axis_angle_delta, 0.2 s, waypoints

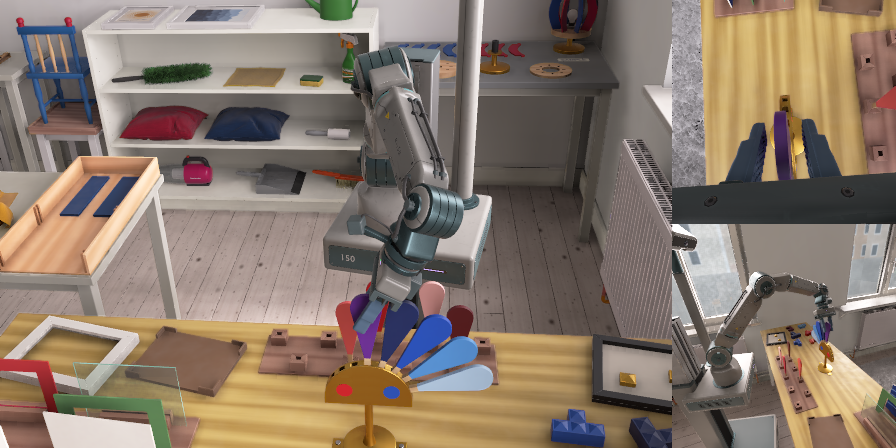R 635 108 290, 10 -47 -88, -98 -19 -1, 31. Base. Camera 1543 387 1025, -81 -28 -51, -31 95 -4

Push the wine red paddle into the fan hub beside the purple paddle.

position: 0.0 0.1 0.9
base: 0.0 0.0 0.0
